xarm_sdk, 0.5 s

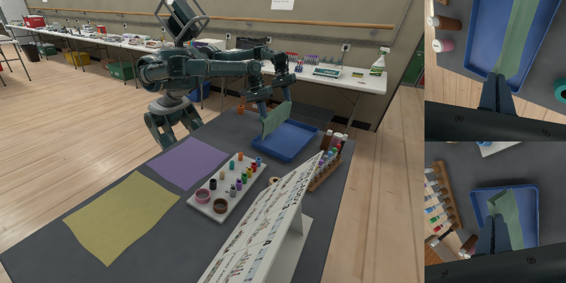R 600 -18 919, 41 3 -91, -91 -5 -41, 2. L 589 236 920, 42 1 -91, -91 -5 -42, 2. Base. Camera 1000 -808 1333, -56 62 -55, 74 67 1
right.set_servo_cartesian([599.9, -18.0, 919.3, -155.6, 0.5, -86.6])
right.set_gripper_position(18)
left.set_servo_cartesian([589.3, 235.7, 920.4, -155.2, -0.5, -87.3])
left.set_gripper_position(18)
base.move(0.0, 0.0, 0.0)

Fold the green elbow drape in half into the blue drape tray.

right.set_servo_cartesian([664.5, 5.2, 900.8, -147.6, 0.6, -88.1])
right.set_gripper_position(26)
left.set_servo_cartesian([660.9, 260.8, 902.0, -147.4, 0.1, -88.6])
left.set_gripper_position(0)
